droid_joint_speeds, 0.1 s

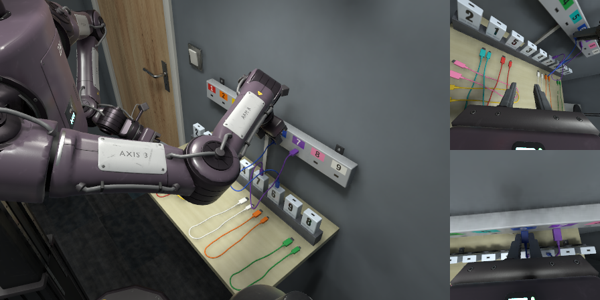R joints 67 0 -72 60 -57 -42 101, 623 117 217, 48 21 -85, 41 -91 0, 15. L joints 36 73 -123 134 62 -33 -92, 317 209 150, 77 -15 -62, 32 -76 57, 36. Torso joints 946. Base. Camera 284 -579 796, 20 75 -63, 97 -25 0

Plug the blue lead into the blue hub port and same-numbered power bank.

[0.04, -0.12, -0.01, -0.25, 0.07, 0.08, -0.12, 1.00, 0.02, 0.01, 0.01, -0.01, -0.06, -0.01, 0.05, 0.67, 0.000, 0.000, 0.000, 0.00]
